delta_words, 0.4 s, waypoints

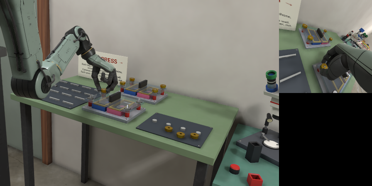R -133 365 1154, 2 100 0, 99 -2 16, 19, tips 21 37 148, 32 75 149, 7 74 149, -13 52 68. Camera 431, 3 31 95, 100 -8 0

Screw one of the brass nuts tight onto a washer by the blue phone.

R right 1 cw 1 open 3t500499500i500502500m500501500r500500500
